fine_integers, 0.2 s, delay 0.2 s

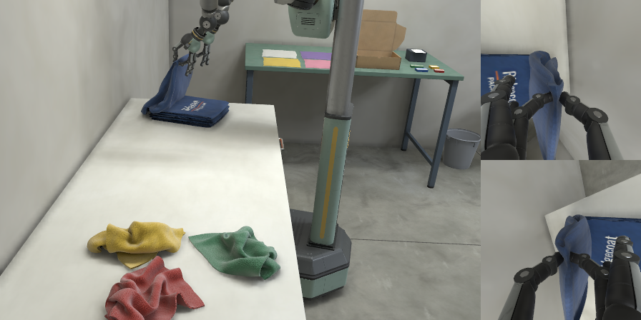R 638 -122 1094, 62 -1 -79, -79 0 -62, 2, tips 0 -4 143, 23 89 140, 0 16 145, -23 78 145. L 638 91 1096, 63 1 -78, 78 1 63, 3, tips 0 5 144, 23 -78 145, 0 -15 145, -23 -78 145. Base. Camera -194 2203 1625, 21 -89 -41, -97 -25 5
63801,-12243,109364,-18372,18450,-6403,207,0,-376,14337,2303,8905,14003,0,1601,14469,-2303,7753,14492,63775,9116,109649,18172,18426,6479,261,0,508,14419,2303,-7803,14529,0,-1523,14539,-2303,-7772,14502,0,0,0

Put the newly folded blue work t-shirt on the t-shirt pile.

61471,-12193,107135,-18325,18384,-6488,0,0,1806,12947,2303,8928,14003,0,-1919,12490,-2303,7761,14485,61467,9107,107411,18147,18406,6517,0,0,-1887,12853,2303,-7845,14492,0,2247,12341,-2303,-7779,14496,-5,-10,-1
